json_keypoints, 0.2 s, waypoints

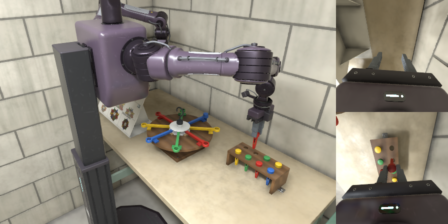R 490 -360 180, 1 0 -100, 100 7 1, 24. L 472 338 271, 0 0 -100, 100 0 0, 56. Base. Camera -287 -877 743, 48 74 -47, 83 -55 -1
{"right": {"points": [489.0, -360.0, 300.3, 467.9, -361.6, 180.1, 511.8, -358.4, 180.5]}, "left": {"points": [471.9, 338.5, 391.3, 510.4, 338.2, 271.4, 433.9, 338.4, 271.3]}, "base": [0.0, 0.0, 0.000]}

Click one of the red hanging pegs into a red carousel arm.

{"right": {"points": [473.2, -316.5, 321.1, 463.4, -317.3, 201.1, 483.3, -315.9, 201.1]}, "left": {"points": [472.5, 338.9, 391.0, 511.0, 338.3, 271.1, 434.6, 338.7, 270.9]}}
